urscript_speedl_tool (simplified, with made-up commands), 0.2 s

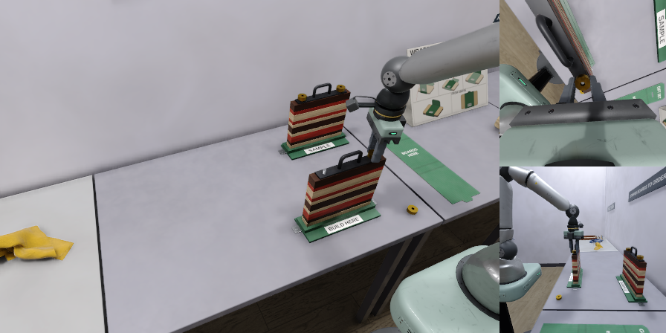R 323 554 652, 0 100 0, 0 0 100, 27. Camera 777, 0 68 74, 100 1 0

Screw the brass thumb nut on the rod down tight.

speedl(in_tool([0.000, 0.000, 0.001, 0.00, 0.00, 2.11]), a=5)
rq_move(255)
